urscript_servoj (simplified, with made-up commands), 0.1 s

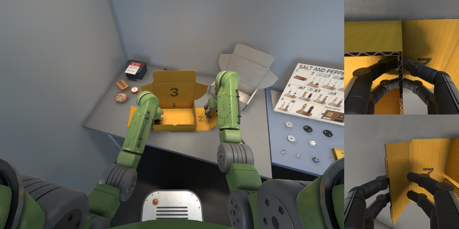R joints 4 3 50 55 128 137 34, 545 -229 53, 1 0 -100, -1 100 0, 19, tips 18 -18 147, 18 17 146, -18 17 146, -18 -18 147. L joints -14 -13 52 65 30 -107 -44, 542 100 19, 29 0 -96, 3 100 1, 0, tips 18 6 142, 18 -8 142, -18 -7 140, -18 7 140. Torso joints 700. Base. Head 0 57. Camera 98 -1 734, 55 0 -84, 0 -100 0
right: servoj([0.0659, 0.0493, 0.8712, 0.9600, 2.2378, 2.3908, 0.5932])
right: rq_move(217)
right: set_thumb([0.018, -0.018, 0.147])
right: set_index([0.018, 0.017, 0.146])
right: set_middle([-0.018, 0.017, 0.146])
right: set_ring([-0.018, -0.018, 0.147])
left: servoj([-0.2449, -0.2212, 0.9099, 1.1421, 0.5219, -1.8707, -0.7734])
left: rq_move(255)
left: set_thumb([0.018, 0.006, 0.142])
left: set_index([0.018, -0.008, 0.142])
left: set_middle([-0.018, -0.007, 0.140])
left: set_ring([-0.018, 0.007, 0.140])
set_torso([0.700])
set_base([0.000, 0.000, 0.0000])
set_head([-0.0016, 0.9943])

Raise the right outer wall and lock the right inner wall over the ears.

right: servoj([0.0298, 0.0556, 0.8594, 0.9635, 2.2369, 2.3942, 0.6274])
right: rq_move(213)
right: set_index([0.018, 0.018, 0.146])
right: set_middle([-0.018, 0.018, 0.147])
left: servoj([-0.2422, -0.2175, 0.8747, 1.1328, 0.5014, -1.8214, -0.7975])
left: set_thumb([0.018, 0.001, 0.141])
left: set_index([0.018, 0.007, 0.135])
left: set_middle([-0.018, 0.005, 0.134])
left: set_ring([-0.018, -0.005, 0.134])
set_torso([0.699])
set_base([0.000, 0.000, -0.0001])
